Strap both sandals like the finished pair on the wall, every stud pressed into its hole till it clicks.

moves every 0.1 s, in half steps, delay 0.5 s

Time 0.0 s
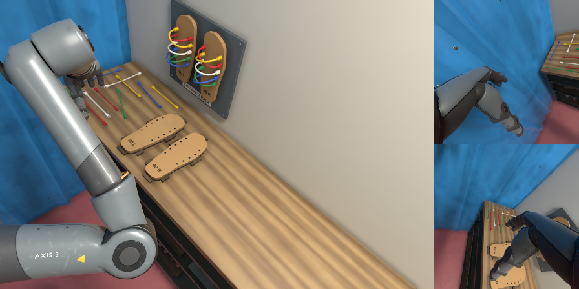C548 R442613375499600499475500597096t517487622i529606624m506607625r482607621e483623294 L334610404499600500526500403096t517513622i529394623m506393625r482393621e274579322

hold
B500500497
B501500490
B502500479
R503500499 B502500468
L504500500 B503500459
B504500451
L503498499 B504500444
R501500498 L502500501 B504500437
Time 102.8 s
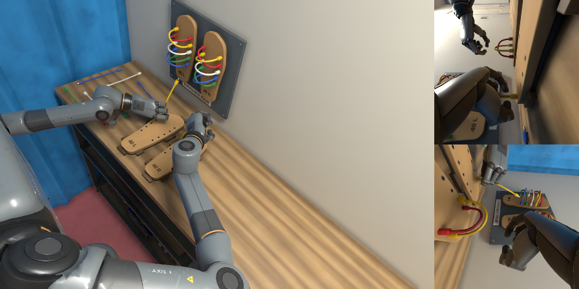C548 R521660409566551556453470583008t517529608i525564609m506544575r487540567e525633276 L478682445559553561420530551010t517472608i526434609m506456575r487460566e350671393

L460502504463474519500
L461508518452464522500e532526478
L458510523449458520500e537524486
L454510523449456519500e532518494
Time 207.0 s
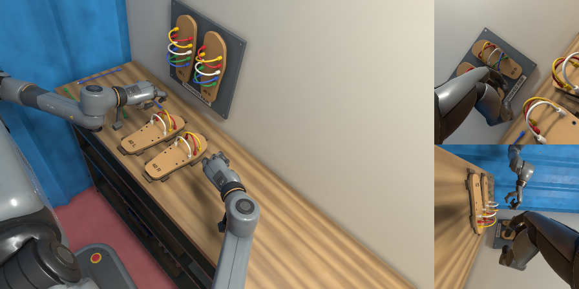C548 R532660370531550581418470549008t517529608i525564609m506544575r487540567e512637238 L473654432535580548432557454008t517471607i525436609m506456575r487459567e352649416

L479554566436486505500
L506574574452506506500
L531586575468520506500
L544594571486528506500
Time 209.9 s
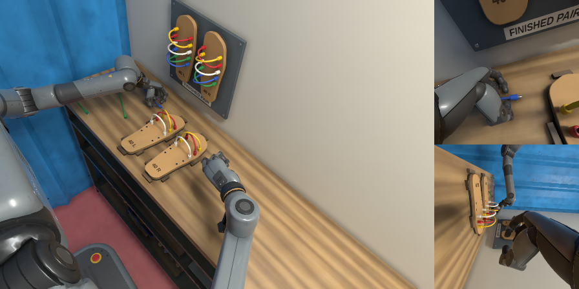C548 R532660370531550581418470549008t517529608i525564609m506544575r487540567e512637238 L470694467522594473448488416008t517471607i525437608m506456575r487459567e369660414

L499502502t500496500i500505500
L497504501
Li499505500
Lt500498500i500505500
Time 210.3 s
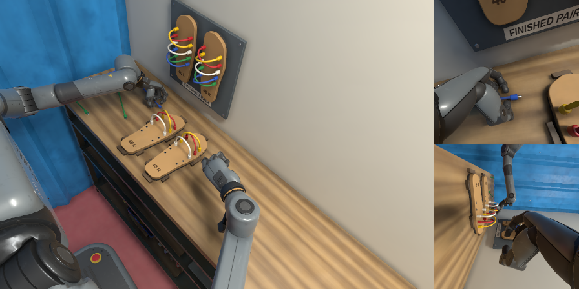C548 R532660370531550581418470549008t517529608i525564609m506544575r487540567e512637238 L470693467522594473448488416008t517471607i525437609m506456575r487459567e369660414

Lt500498500i500504500
Lt500497500i500504500
Lt500497500i500504500
Lt500496500i500504500
Lt500496500i500504500
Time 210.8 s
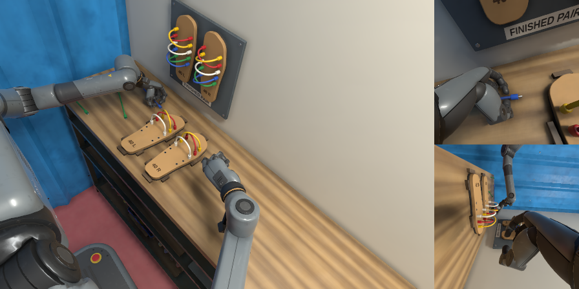C548 R532660370531550581418470549008t517529608i525564609m506544575r487540567e512637238 L470694467522594473448488416002t517467608i525442608m506456575r487459567e369660414

Lt500495500i500505500
Lt500495497i499505497r500500499
Lt502483491i499515489m500500497r500500497
L502500501t504473482i498523479
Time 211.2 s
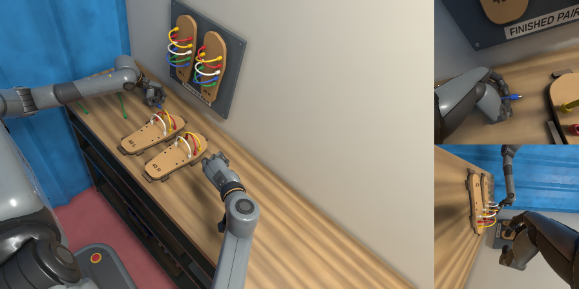C548 R532660370531550581418470549008t517529608i525564609m506544575r487540567e512637238 L469694467522594473448488416000t518465608i525447609m506456575r487459567e368660414

L502492501t505472481i498524478m500500497r500500497
L500484500m500500497r500500497
L500478500t504476484i499522482m500500497r500500497
L501474498t503479487i499519485m500500497r500500497
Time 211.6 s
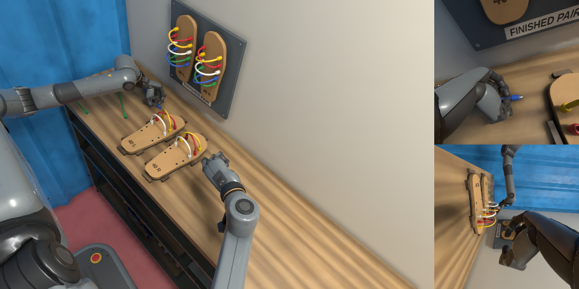C548 R532660370531550581418470549008t517529608i525564609m506544575r487540567e512637238 L469694467521594473448488416000t518464608i524449609m506456575r487459567e368660414

L501474498t502483491i499515489m500500497r500500497
L500484500t501486493i499513492m500500497
Lm500500497r500499497
Li499513491m500500497
